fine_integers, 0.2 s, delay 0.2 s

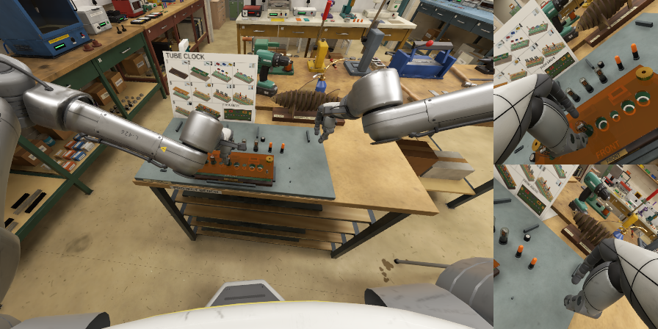R 567 -281 167, 0 0 -100, 100 -1 0, 10, tips 15 32 134, 17 70 135, 7 47 80, -11 43 71. L 550 30 105, 2 -1 -100, -98 19 -3, 17, tips 15 -28 134, 16 -73 135, 7 -48 72, -11 -45 65. Base. Head -4 50. Camera 133 -7 555, 64 -4 -77, -7 -100 0
56685,-28133,16744,-22276,-22078,-17,1044,1544,3156,13407,1660,6978,13512,650,4663,8012,-1076,4323,7103,55011,3041,10526,-19911,24144,-360,1672,1490,-2803,13366,1594,-7347,13505,709,-4844,7246,-1120,-4475,6549,0,0,0,-708,8685

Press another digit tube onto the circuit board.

56659,-28116,16749,-22277,-22080,-15,1075,1521,3128,13424,1626,7015,13515,638,4661,8045,-1121,4319,7123,60906,2394,12749,-19936,24182,-169,1468,1488,-2893,13369,1615,-7259,13505,715,-4692,7879,-1118,-4360,7059,-1,-8,0,-699,8683
